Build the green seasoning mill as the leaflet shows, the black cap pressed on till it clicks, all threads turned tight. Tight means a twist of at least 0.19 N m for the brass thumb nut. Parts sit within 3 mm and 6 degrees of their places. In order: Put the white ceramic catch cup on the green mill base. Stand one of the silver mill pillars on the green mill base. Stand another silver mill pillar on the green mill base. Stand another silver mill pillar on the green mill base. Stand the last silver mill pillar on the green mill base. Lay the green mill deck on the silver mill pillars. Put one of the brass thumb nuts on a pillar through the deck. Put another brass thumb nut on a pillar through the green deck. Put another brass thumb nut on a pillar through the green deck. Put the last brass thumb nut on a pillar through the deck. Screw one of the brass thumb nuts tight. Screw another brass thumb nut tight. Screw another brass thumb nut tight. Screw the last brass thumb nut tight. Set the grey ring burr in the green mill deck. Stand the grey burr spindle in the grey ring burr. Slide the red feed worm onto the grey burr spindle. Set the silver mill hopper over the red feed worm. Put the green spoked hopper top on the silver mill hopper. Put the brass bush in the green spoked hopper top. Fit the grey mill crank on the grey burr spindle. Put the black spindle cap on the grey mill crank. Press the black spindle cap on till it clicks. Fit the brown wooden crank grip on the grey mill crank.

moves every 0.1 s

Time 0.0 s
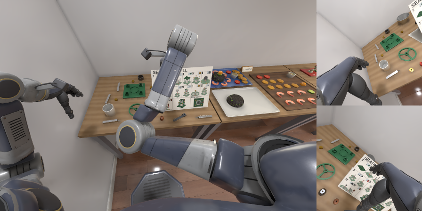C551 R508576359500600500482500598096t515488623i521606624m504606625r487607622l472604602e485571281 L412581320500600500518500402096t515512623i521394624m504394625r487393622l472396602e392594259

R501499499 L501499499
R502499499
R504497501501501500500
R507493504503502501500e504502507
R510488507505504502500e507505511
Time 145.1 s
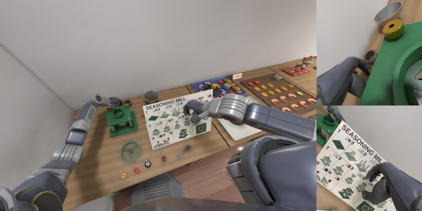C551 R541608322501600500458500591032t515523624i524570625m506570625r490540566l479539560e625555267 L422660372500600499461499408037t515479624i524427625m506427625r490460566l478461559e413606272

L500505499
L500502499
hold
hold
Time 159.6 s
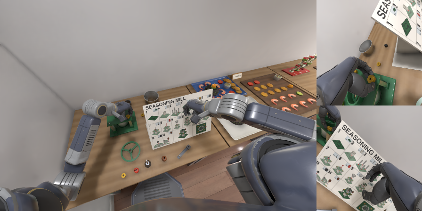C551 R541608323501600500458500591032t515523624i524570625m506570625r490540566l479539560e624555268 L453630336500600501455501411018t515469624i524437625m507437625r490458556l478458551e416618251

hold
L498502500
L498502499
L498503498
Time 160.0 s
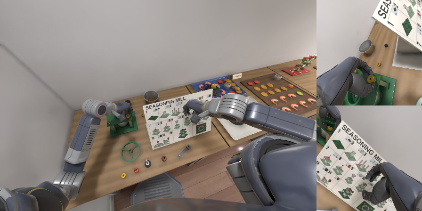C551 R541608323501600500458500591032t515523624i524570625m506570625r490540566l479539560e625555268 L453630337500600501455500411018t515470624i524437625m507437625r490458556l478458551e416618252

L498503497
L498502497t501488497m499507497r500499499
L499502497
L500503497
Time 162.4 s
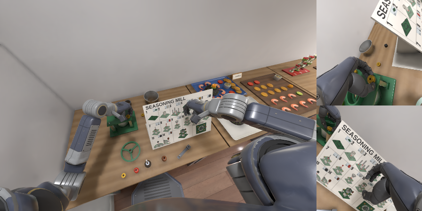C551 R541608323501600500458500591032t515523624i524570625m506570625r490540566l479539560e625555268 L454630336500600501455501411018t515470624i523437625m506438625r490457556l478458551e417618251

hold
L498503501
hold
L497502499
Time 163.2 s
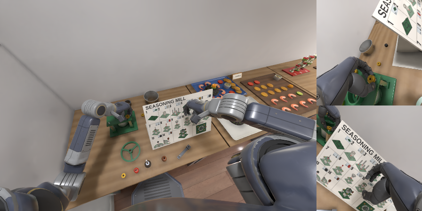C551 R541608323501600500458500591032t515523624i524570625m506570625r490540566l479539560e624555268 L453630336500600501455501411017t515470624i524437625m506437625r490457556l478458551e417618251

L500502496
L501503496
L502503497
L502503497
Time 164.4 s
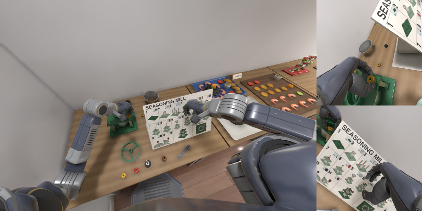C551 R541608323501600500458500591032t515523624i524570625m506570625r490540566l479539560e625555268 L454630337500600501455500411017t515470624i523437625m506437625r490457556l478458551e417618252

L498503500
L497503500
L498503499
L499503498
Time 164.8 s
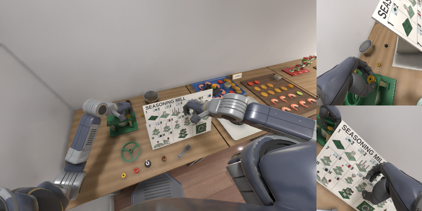C551 R541608323501600500458500591032t515523624i524570625m506570625r490540566l479539560e624555268 L454630337500600501455501411017t515470624i523437625m506438625r490457556l478458551e417618252

L499504497
L499504497
hold
hold
L499502498
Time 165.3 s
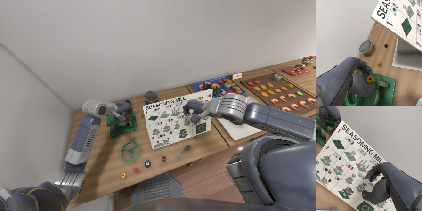C551 R541608323501600500458500591032t515523624i524570625m506570625r490540566l479539560e624555268 L454630336500600501455501411017t515470624i523437625m506438625r490457556l478458551e417618251

L499501499
L499499499
L499497498
L499496498t500487496m500505498
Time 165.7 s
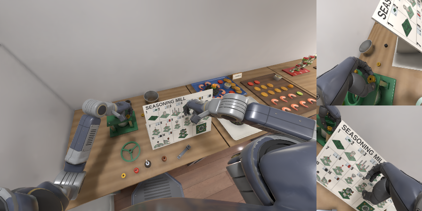C551 R541608323501600500458500591032t515523624i524570625m506570625r490540566l479539560e625555267 L454630336500600500455500411018t515470624i523437625m506438625r490457556l478458551e417618251

L500496498
hold
hold
L499499499
hold
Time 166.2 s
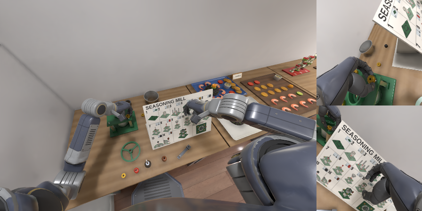C551 R541608322501600500458500591032t515523624i524570625m506570625r490540566l479539560e625554267 L454629336500600500455500411018t514470624i524437625m506437625r490457556l478458551e416618252

hold
hold
L500500499501500501500
L501500498502500503500
L502500498503500503500
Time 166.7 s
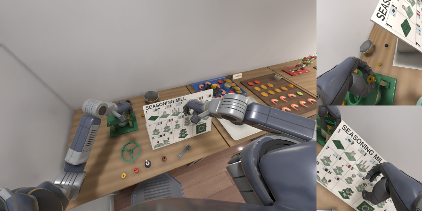C551 R541608322501600500458500591032t515523624i524570625m506570625r490540566l479539560e625555267 L454629336497600502455501411018t514470624i524437625m506437625r490457556l478458551e417618251

L501500498503500503500
L500503498502500502500e500501495
L500506498t502488497i499507498
L499507499
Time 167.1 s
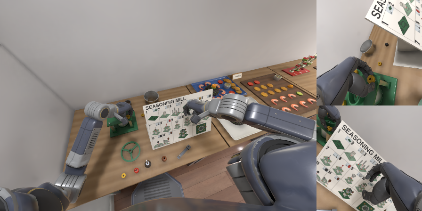C551 R541608323501600500458500591032t515523624i524570625m506570625r490540566l479539560e625555267 L454630336495600505455502411017t514470624i524437625m506437625r490457556l478458551e418619250

L500506499
hold
hold
hold
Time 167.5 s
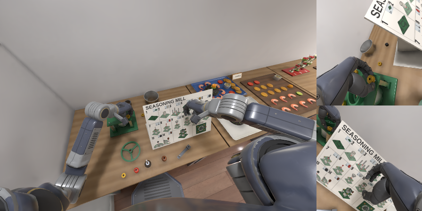C551 R541608323501600500458500591032t515523624i524570625m506570625r490540566l479539560e625555268 L454631336495600505455502411017t514470624i524438625m506437625r490457556l478458551e418619250

L499504499
L499502499
hold
L499503500
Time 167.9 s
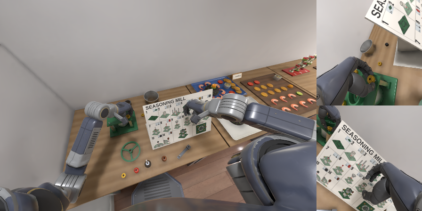C551 R541608323501600500458500591032t515523624i524570625m506570625r490540566l479539560e625555268 L454630336495600505455502411017t514470624i524438625m506437625r490457556l478458551e418619250

hold
L498502499
L498502498
L498503497
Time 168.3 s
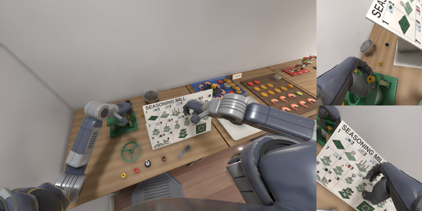C551 R541608323501600500458500591032t515523624i524570625m506570625r490540566l479539560e624555268 L453630336495600505455502411017t515470624i524437625m506437625r490457556l478458551e417619250

L499503497
L499502497
L500503497
L500503497
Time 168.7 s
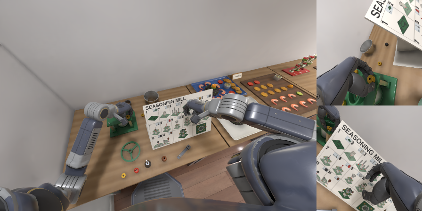C551 R541608323501600500458500591032t515523624i524570625m506570625r490540566l479539560e625555268 L454630336495600505455502411017t514469624i524437625m506437625r490457556l478458551e418619249

L501502497
L502503498
hold
L501503499
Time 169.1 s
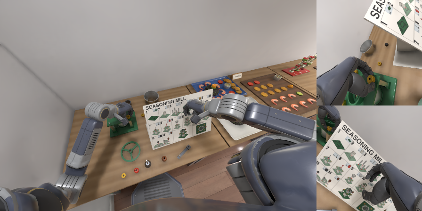C551 R541608323501600500458500591032t515523624i524570625m506570625r490540566l479539560e625555268 L454630336495600505455502411017t514470624i524438625m506437625r490457556l478458551e418619249

L501502500
L501502501
L500503500
L499503500t503487497
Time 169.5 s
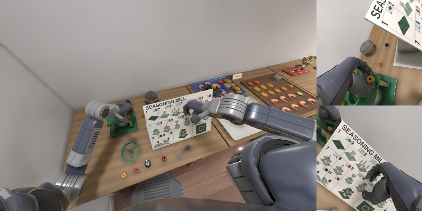C551 R541608323501600500458500591032t515523624i524570625m506570625r490540566l479539560e625555268 L454630336495600505455502411017t514470624i524438625m506437625r490457556l478458551e418619250

hold
L498503500
L498503499
L499503498
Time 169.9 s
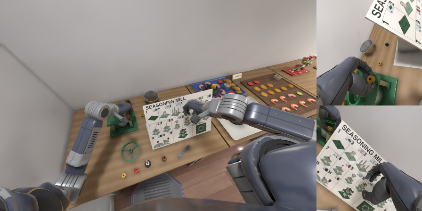C551 R541608323501600500458500591032t515523624i524570625m506570625r490540566l479539560e625555268 L454630336495600505455502411017t515470624i524438625m506437625r490457556l478458551e418619250

L500504498
L500505498
hold
L500505498
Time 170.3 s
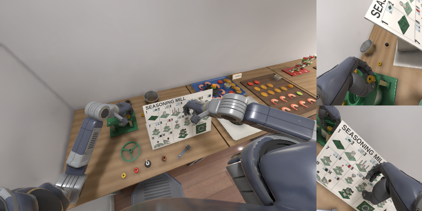C551 R541608323501600500458500591032t515523624i524570625m506570625r490540566l479539560e625555268 L454630336495600505455502411017t515470624i524438625m506437625r490457556l478458551e418619250

hold
hold
L499503499
L499502499
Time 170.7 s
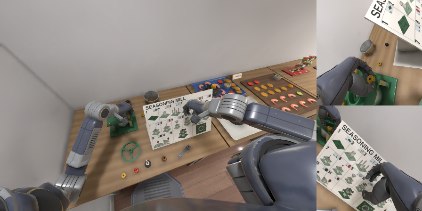C551 R541608323501600500458500591032t515523624i524570625m506570625r490540566l479539560e625555268 L454630336495600505455502411017t515470624i524438625m506437625r490457556l478458551e418619250

L499503500
L499503501
L498502500
hold
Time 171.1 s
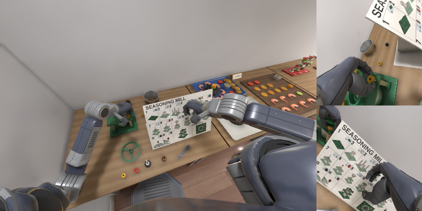C551 R541608323501600500458500591032t515523624i524570625m506570625r490540566l479539560e625555268 L453630337495600505455502411017t515470624i524438625m506437625r490457556l478458551e417619250

L497503498
L497503497
L498503496
L500503496
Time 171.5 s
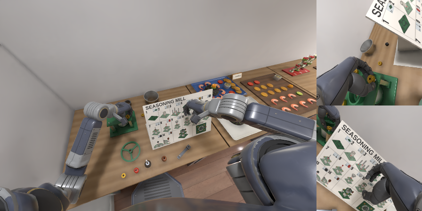C551 R541608323501600500458500591032t515523624i524570625m506570625r490540566l479539560e624555268 L453630336495600505455502411017t515469624i524437625m506437625r490457556l478458551e418619249

L500503496
L501503496
L502503496
L502503497
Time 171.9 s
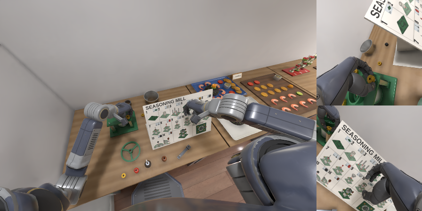C551 R541608323501600500458500591032t515523624i524570625m506570625r490540566l479539560e625555268 L454630335495600505455502411017t515469624i524437625m506437625r490457556l478458551e418619249

L502503498
L503503499
L503503500
L502503501
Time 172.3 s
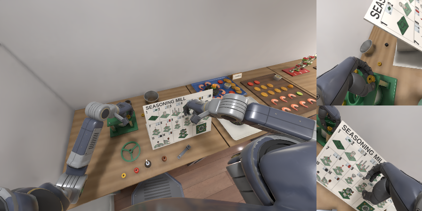C551 R541608323501600500458500591032t515523624i524570625m506570625r490540566l479539560e625555268 L454630336495600505455502411017t515469624i524437625m506437625r490457556l478458551e418619249

L501503501
L501503500
L499503500
L498503501
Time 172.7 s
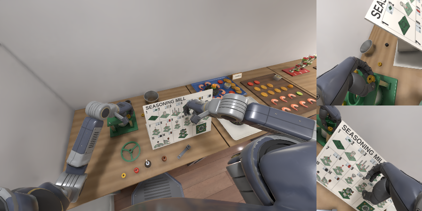C551 R541608323501600500458500591032t515523624i524570625m506570625r490540566l479539560e625555268 L454630337495600505455502411017t515469624i524437625m506437625r490457556l478458551e418619250

L498503500
L498503499
L498503498
L499503497
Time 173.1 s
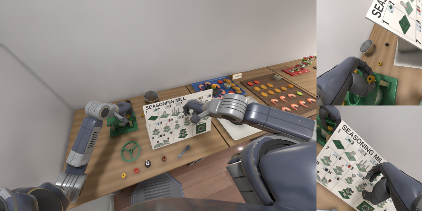C551 R541608323501600500458500591032t515523624i524570625m506570625r490540566l479539560e625555268 L454630337495600505455502411017t515470624i524437625m506437625r490457556l478458551e418619250

L500504497
L500505498
L500505498
hold
hold
